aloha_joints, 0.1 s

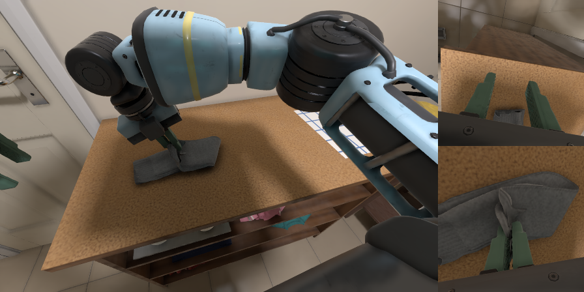R joints 141 1 -98 75 102 -104 69, 529 -13 910, 1 -32 -95, 4 -95 32, 6. L joints 153 52 -97 111 -74 93 -35, 491 244 978, 14 -1 -99, 99 -7 14, 41. Torso joints 288. Base. Head -19 45. Camera 227 -26 1192, 67 -23 -70, -32 -95 0
[2.678, 0.902, -1.700, 1.943, -1.296, 1.626, -0.602, 0.37, 2.462, 0.025, -1.717, 1.307, 1.778, -1.821, 1.204, 0.05, 0.288, 0.000, 0.000, 0.000, -0.329, 0.781]

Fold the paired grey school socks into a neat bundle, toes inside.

[2.679, 0.902, -1.699, 1.943, -1.294, 1.627, -0.602, 0.37, 2.446, -0.033, -1.755, 1.236, 1.760, -1.808, 1.155, 0.06, 0.288, 0.000, 0.000, 0.000, -0.326, 0.781]
